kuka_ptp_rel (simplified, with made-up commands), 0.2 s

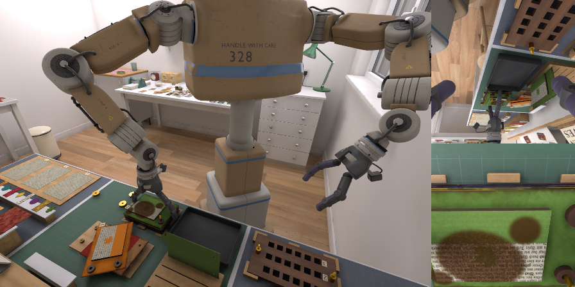R joints 46 64 -107 106 -36 -31 71, 185 -391 22, 0 0 -100, 67 74 0, 126, tips 0 -88 137, 0 88 138. L joints 88 9 -127 67 -27 37 -38, 413 35 196, -21 -53 -82, 93 -37 0, 95, tips 0 56 146, 0 -55 147. Torso joints 670. Base. Camera 735 -343 560, -84 26 -48, 29 96 1

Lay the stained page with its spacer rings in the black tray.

R: PTP_REL {A1 0.56, A2 -0.20, A3 0.18, A4 -0.16, A5 -1.41, A6 0.44, A7 0.70}
R: SET_thumb({thumb_x 0.0, thumb_y 1.7, thumb_z 1.4})
R: SET_index({index_x 0.0, index_y -3.1, index_z 1.1})
L: GRIP(95.1)
